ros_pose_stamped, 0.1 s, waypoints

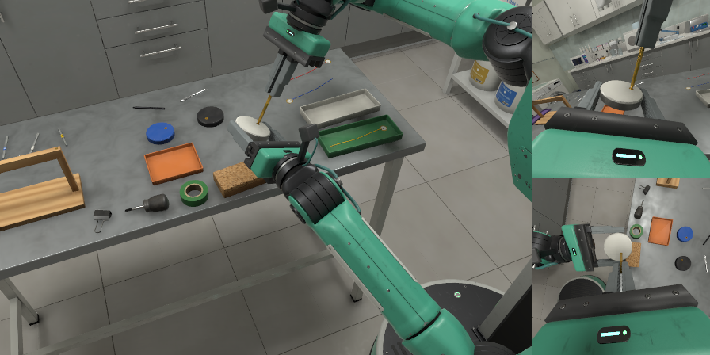R 486 -392 1122, 46 9 -88, 32 -95 7, 5. L 541 -380 1051, 20 -98 1, -87 -18 -46, 69. Camera 754 255 1646, -24 -63 -74, -93 37 0
right_pose: {position: {x: 0.4863, y: -0.3921, z: 1.1221}, orientation: {x: -0.956, y: -0.165, z: -0.243, w: 0.005}}
right_gripper: {position: 0.0048}
left_pose: {position: {x: 0.5405, y: -0.3798, z: 1.0513}, orientation: {x: 0.426, y: -0.562, z: 0.641, w: 0.304}}
left_gripper: {position: 0.0694}

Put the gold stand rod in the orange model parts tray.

right_pose: {position: {x: 0.4854, y: -0.3918, z: 1.1222}, orientation: {x: -0.927, y: -0.284, z: -0.242, w: -0.024}}
right_gripper: {position: 0.0000}
left_pose: {position: {x: 0.5400, y: -0.3807, z: 1.0509}, orientation: {x: 0.429, y: -0.565, z: 0.638, w: 0.302}}
left_gripper: {position: 0.0594}
